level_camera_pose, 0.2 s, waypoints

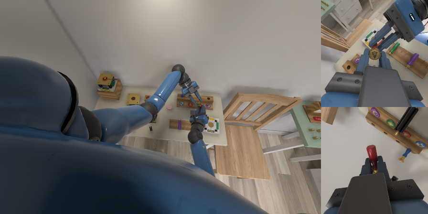R 257 718 373, 35 28 89, -72 69 7, 18. L 230 691 406, 58 61 -54, -81 37 -45, 29. Base. Camera 1644, 0 88 47, 100 0 0
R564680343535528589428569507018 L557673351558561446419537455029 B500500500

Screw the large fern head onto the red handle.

R564680343536528589427568508000 L558672352556562446419555479025
